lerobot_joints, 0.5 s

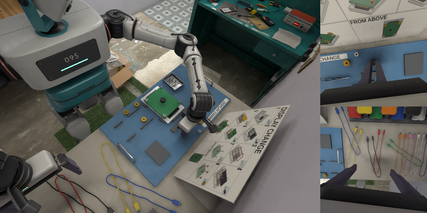R joints 110 46 -87 95 106 -106 51, 460 -242 1058, 0 0 -100, 0 -100 0, 128. L joints 84 38 -82 78 85 -94 46, 550 243 888, 0 0 -100, 12 -99 0, 13. Torso joints 326. Base. Camera 661 -81 1598, -35 39 -85, 65 76 8
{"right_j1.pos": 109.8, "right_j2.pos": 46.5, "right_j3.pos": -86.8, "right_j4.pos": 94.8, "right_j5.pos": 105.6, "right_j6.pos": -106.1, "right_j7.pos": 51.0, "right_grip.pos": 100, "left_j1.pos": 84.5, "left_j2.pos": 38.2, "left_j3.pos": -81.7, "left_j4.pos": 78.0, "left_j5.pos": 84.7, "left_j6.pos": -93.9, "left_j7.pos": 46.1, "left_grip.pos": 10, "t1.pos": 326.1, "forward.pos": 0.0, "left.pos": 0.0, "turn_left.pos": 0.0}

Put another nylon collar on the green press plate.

{"right_j1.pos": 109.8, "right_j2.pos": 46.5, "right_j3.pos": -86.8, "right_j4.pos": 94.8, "right_j5.pos": 105.6, "right_j6.pos": -106.1, "right_j7.pos": 51.0, "right_grip.pos": 100, "left_j1.pos": 87.6, "left_j2.pos": 55.3, "left_j3.pos": -76.6, "left_j4.pos": 99.7, "left_j5.pos": 90.6, "left_j6.pos": -101.4, "left_j7.pos": 51.2, "left_grip.pos": 6, "t1.pos": 326.0, "forward.pos": 0.0, "left.pos": 0.1, "turn_left.pos": 0.0}
